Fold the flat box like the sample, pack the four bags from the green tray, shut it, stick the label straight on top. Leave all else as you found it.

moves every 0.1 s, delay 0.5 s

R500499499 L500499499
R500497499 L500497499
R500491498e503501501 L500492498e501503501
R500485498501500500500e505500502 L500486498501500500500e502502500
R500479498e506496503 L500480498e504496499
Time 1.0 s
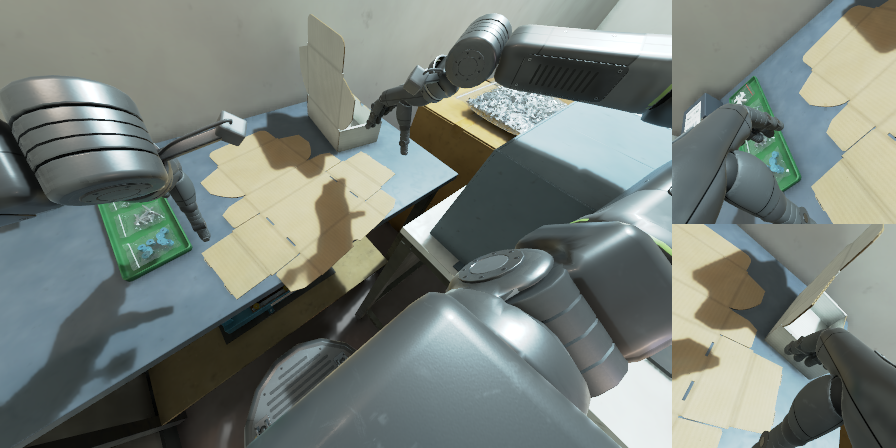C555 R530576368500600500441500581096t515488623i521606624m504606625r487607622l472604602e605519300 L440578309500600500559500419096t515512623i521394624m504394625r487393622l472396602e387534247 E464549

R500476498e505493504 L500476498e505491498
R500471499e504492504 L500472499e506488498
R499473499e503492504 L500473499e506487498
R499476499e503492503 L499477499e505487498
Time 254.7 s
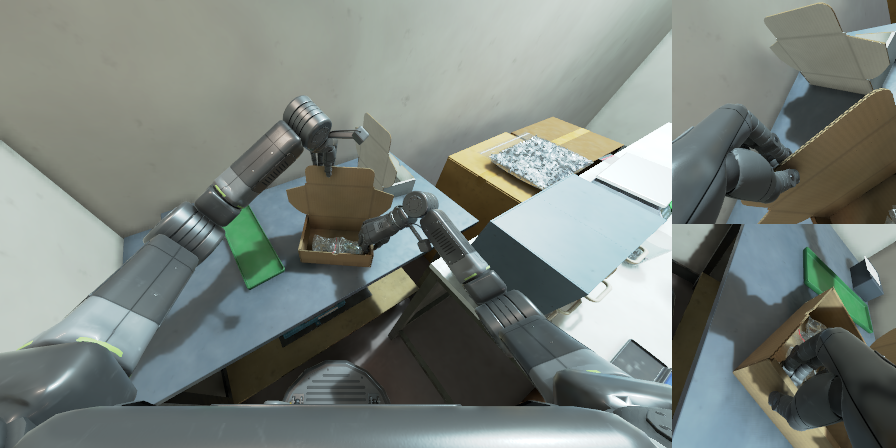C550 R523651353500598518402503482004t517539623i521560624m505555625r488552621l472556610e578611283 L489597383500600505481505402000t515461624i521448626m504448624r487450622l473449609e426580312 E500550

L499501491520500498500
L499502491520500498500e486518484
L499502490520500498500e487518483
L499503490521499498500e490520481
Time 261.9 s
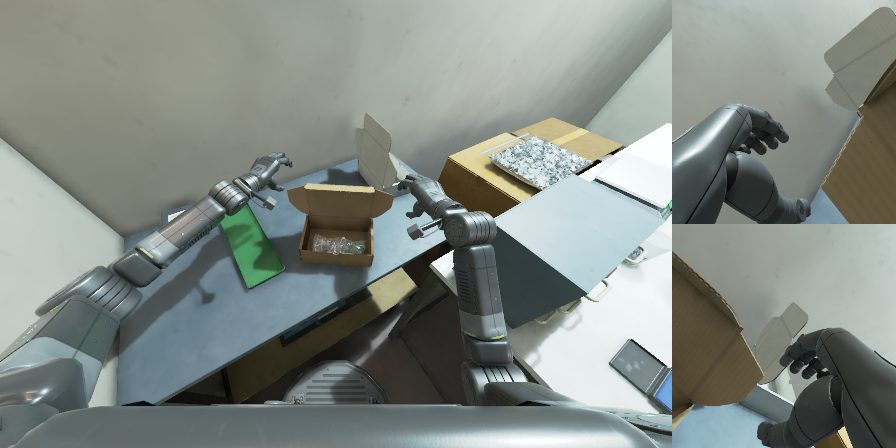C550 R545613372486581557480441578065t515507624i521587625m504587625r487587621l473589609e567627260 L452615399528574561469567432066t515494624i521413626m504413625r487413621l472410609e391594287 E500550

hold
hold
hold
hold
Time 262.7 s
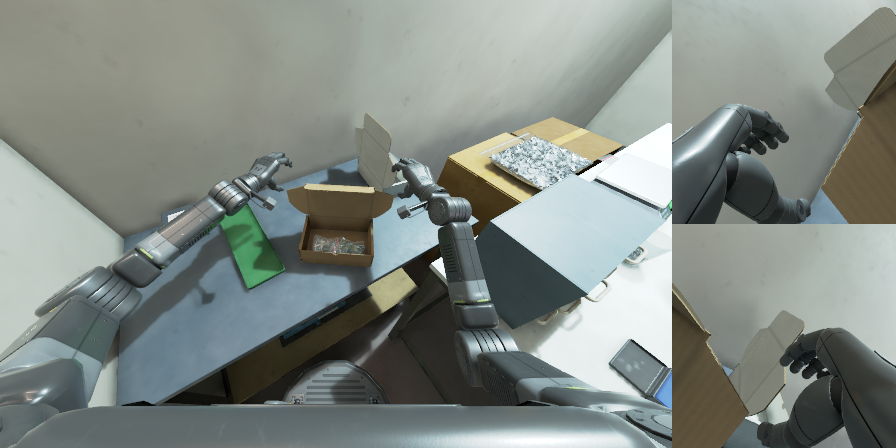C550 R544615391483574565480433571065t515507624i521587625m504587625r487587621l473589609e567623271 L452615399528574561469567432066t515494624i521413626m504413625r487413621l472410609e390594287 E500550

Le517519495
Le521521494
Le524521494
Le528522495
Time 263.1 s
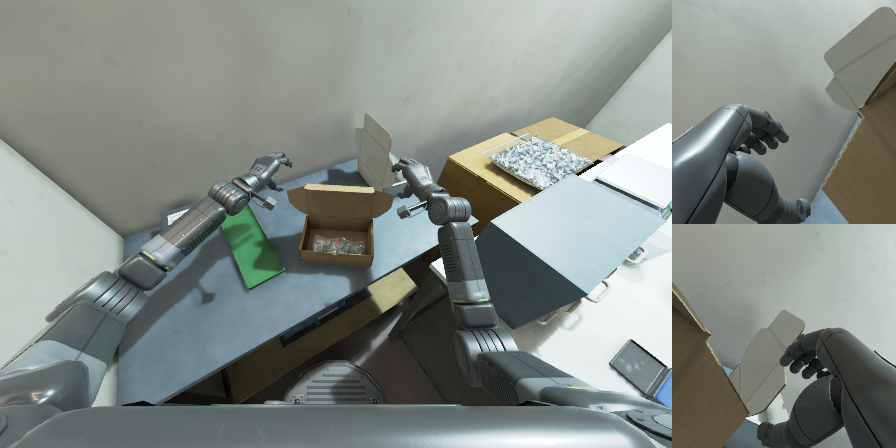C550 R544615391483574565480433571065t515507624i521587625m504587625r487587621l473589609e567623271 L452615399528574560469567432066t515494624i521413626m504413625r487413621l472410609e394599285 E500550

Le532521495
Le535520496
Le538517498
Le540515499
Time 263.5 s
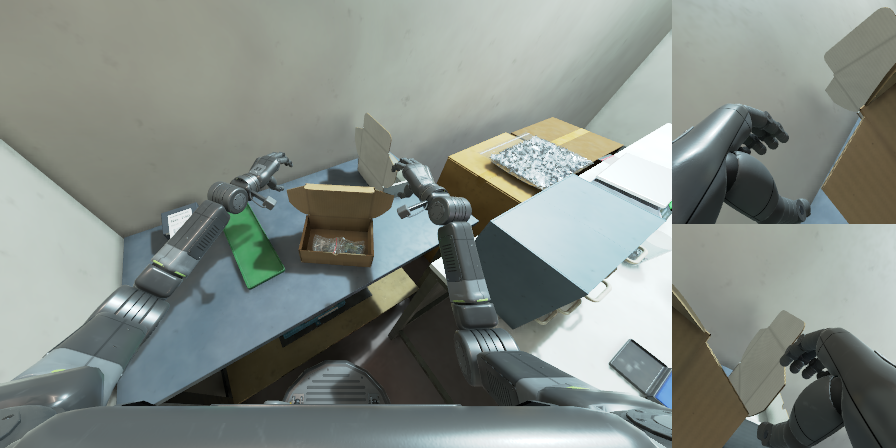C550 R544614391483574565480433571065t515507624i521587625m504587625r487587621l473589609e567623271 L452615399528574560469567432066t515494624i521413626m504413625r487413621l472410609e402608283 E500550

Le529509500
hold
hold
hold
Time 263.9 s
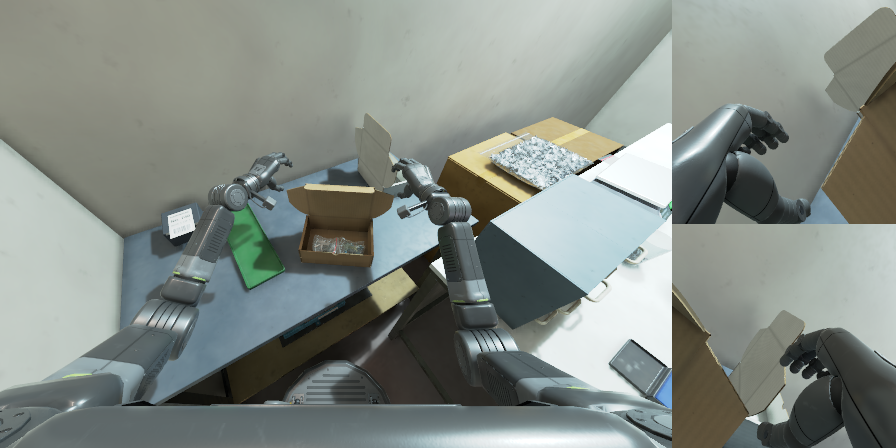C550 R544615391483574565480433571065t515507624i521587625m504587625r487587621l473589609e567623271 L452615399528574560469567432066t515494624i521413626m504413625r487413621l472410609e416616281 E500550

R492499496e499501498 L509498495e500501498
R485499492500501500500e498502495 L518498490e498502495
R485499486e502503491 L517499485e493504491
R490499482e506504488 L509499481e489505488
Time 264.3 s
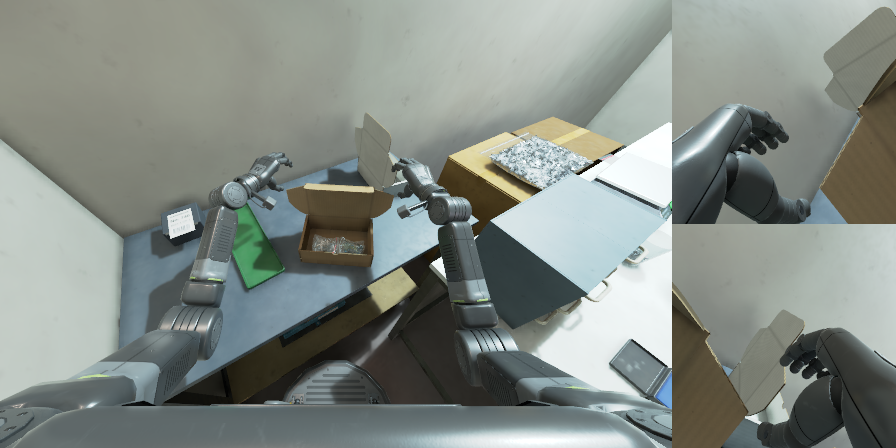C550 R544614391483574565480433571065t515507624i521587625m504587625r487587621l473589609e567623271 L452615399528574561469567432066t515494624i521413626m504413625r487413621l472410609e423618281 E500550

R492500480e504505486 L504499479500501500500e492507486
R491500481 L505500479500501500500t501500500
R489500482 L507500481
R487500483i500500501e496505489 L510500482t504499500
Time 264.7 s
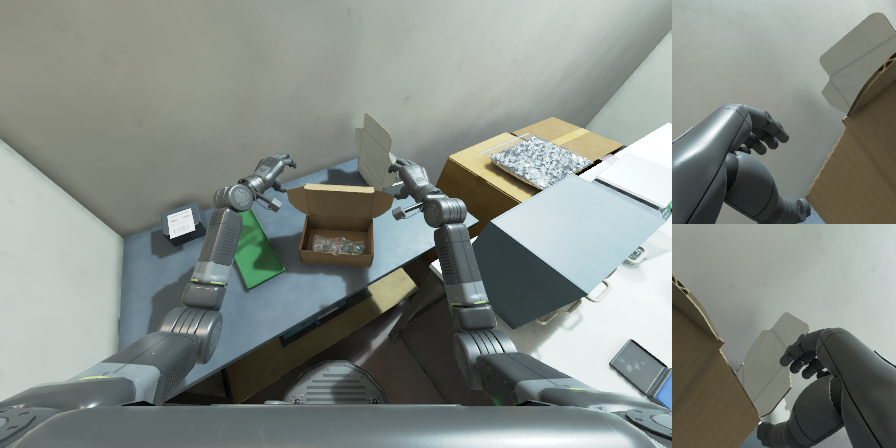C550 R539615388483574565481433572065t515507624i521587625m504587625r487587621l473589609e567624269 L457615396528574561469567432066t515494624i521413626m504413625r487413621l472410609e422619278 E500550

R484500485t507501501e499503491 L513500483t507498501
R482499486t510502501 L516499483t510497501e505506489
R481498487500498501500t512503502 L518498484500502499500t511497501e496502492
R479497489500495501500t510503501 L518498486501505499500t510497501e492500495
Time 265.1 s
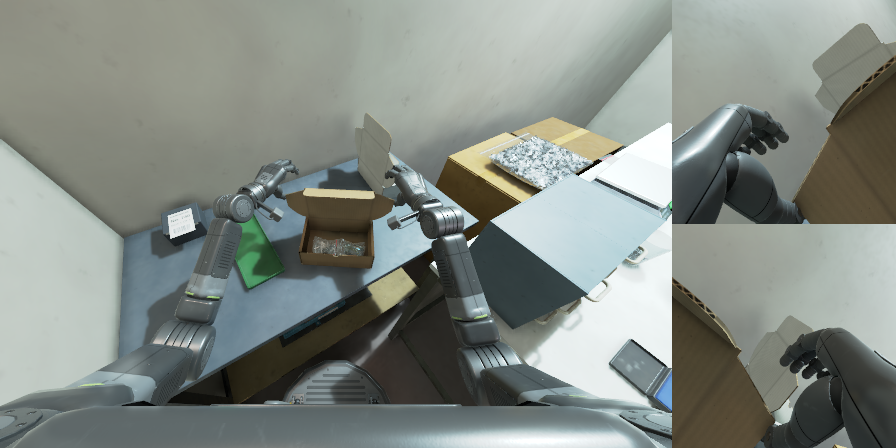C550 R536615381484574565481433572066t510506623i521587625m504587625r487587621l473589609e567626263 L459615388528574561468567433067t510495624i521413626m504413625r487413621l472410609e420622273 E500550

R479495492501490501500 L518496489501509499500e486496501
R480494494501486501500 L518494490501513499500e479491507
R483496494501484501500 L517495491501516499500e472486511
R487499493501484501500 L513499491501517499500t501499500i500499500r500501500l500501500e471484510
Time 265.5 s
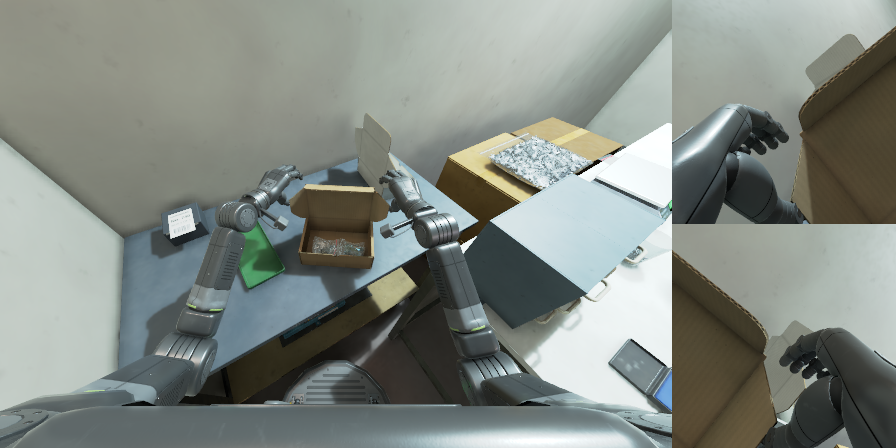C550 R530615376483574565480433571067t513505624i521587626m504587625r487587621l473589609e566628260 L464614381529574560467567433067t514495624i521413626m504413625r487413621l472410609e420624269 E500550

R492503488502487502500t502503500 L505503487501513498500t498494500i500502500m500502500r500505500l500505500e475489501
R497506481503492503500t500503500i500501499r500499500l499500500 L500505481502508497500t498490500i500505500m500503500e481496489
R498508474503495503500t498507500i500498500m500498500r500495500l500496500 L498508474502505497500t499488500
R497509471t498507500i500496500l500496500 L498510471502503498500t502492500i500506500m500502500r500502500l500501500
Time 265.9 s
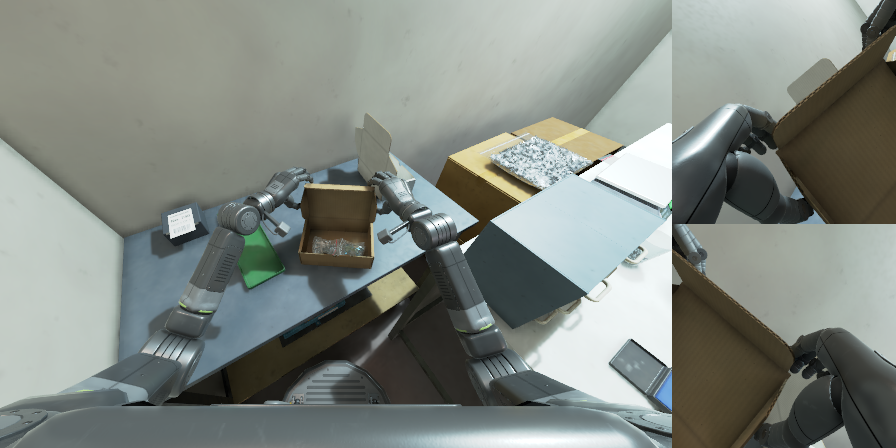C550 R522613372471573562468432566067t518505625i521588626m504587625r487587621l473589609e575625262 L472613377539573556457568441067t518495625i521413626m504413625r487413621l472410609e412621270 E500550

R496510471498500499500m500498500l500498499 L498512471499499501500t503498500i500505500
R496512472495503497500t500502500i500496500r500498500l499501498 L499513471496497503500t503501500i500504500
R495513473491506495500t501500500i500497500 L500514472492495507500t503503500i500503500m500499500
R495513475488508493500t501499500i501498500l499501498 L500514474488493509500l500501500
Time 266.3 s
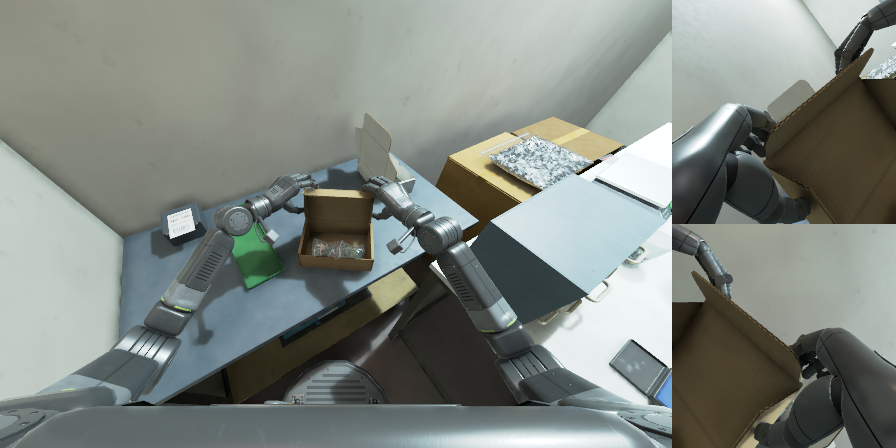C550 R519615365461570560461428558067t516507624i521590625m504587625r487586621l473586610e586621258 L473615370549570552451571449061t514490625i521412625m504415625r488417621l472416609e403618267 E500550

R496514478485509491500t501499500 L500514477486491511500t500502500
R497515480483509491500t500497500i501500501m500502500r500506500l500505500 L499515480485491512500t498504500i501501501m500498500r500494500l500495500
R498515482482508491500l500504501 L499515482484492512500m500498500l501496500
R498514484482507491500 L499514483484493511500
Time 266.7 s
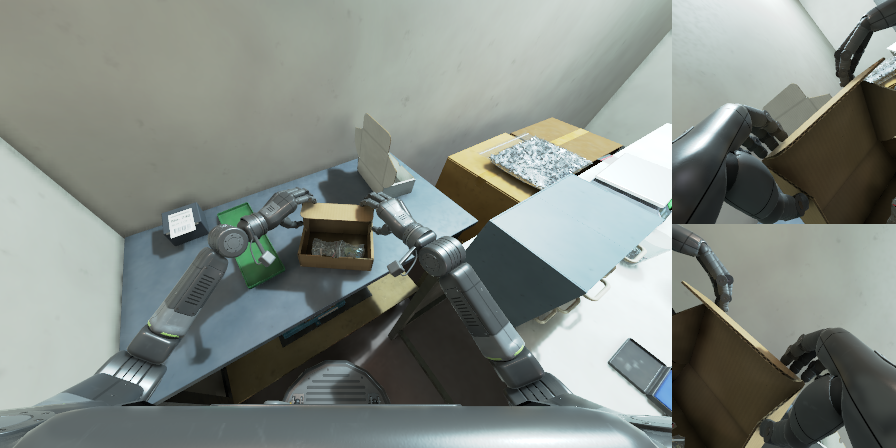C550 R518619354464574558462432563062t514510624i520588625m504586625r487582621l473583610e581626249 L472618358545573551450568446061t515489625i520412625m504416625r488418621l472416609e402622257 E500550

R499508490489504494500l500502500 L499508490490495507500i500502500m500499500l500498500
R500503496 L499503496496498504500l500498500
R501501499499500500500i499498500 Li500503500l500498500
R501500500
